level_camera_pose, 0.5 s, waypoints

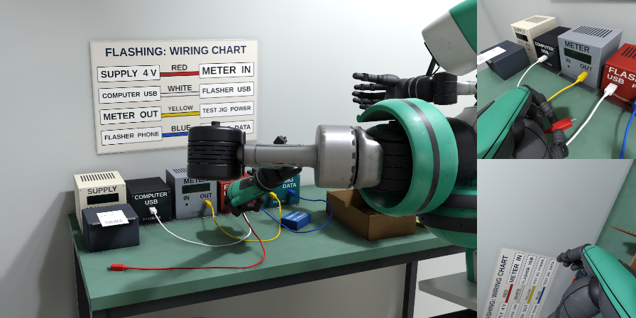R 295 150 1352, -95 -11 29, 22 39 89, 96, tips 15 -12 123, 21 106 124, 4 106 125, -13 107 122, -28 104 102. L 13 471 1311, 4 88 47, 99 3 -13, 1, tips 19 -34 106, 18 -57 108, 6 -45 62, -10 -43 55, -22 -42 50. Base. Camera 527, 0 25 97, 100 0 0
R574537588405489529522539589096t500500500i500500500m500500500r500500500l500500500 L503618578504588547599503487001t500500500i500500500m500500500r500500500l500500500 B500500500

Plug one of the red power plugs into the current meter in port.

L488616573484588544596503528000t502483491i504516489l501500500
